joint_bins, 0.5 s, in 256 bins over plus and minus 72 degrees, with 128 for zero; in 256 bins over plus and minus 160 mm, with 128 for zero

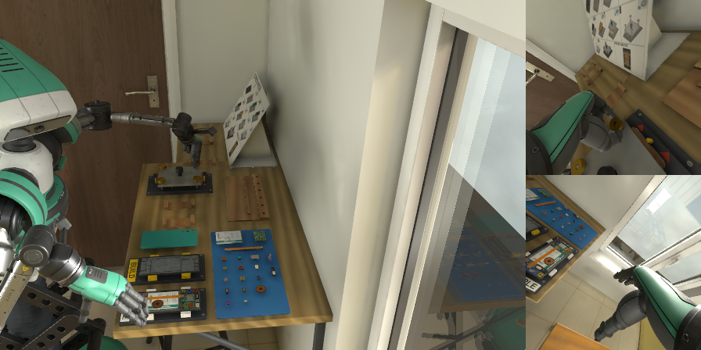R joints -4 46 60 135 72 -110 5, 322 -435 1029, 0 0 -100, 100 0 0, 96, tips 15 -12 123, 21 106 124, 4 106 125, -13 107 122, -28 104 102. L joints 68 72 -58 106 45 -103 101, 496 446 915, 1 0 -100, -25 -97 0, 12, tips 14 -28 124, 15 -64 125, 6 -45 63, -10 -43 56, -22 -42 51. Torso joints 219. Base. Camera 507 -1190 1761, 13 87 -48, 99 -13 3

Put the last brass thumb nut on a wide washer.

128 128 128 128 128 128 128 255 128 128 128 128 128 128 128 128 128 128 128 128 128 128 128 128 128 128 128 128 128 128 34 127 137 130 126 118 130 128 128 128 128 128 128 128 128 128 128 128 128 128
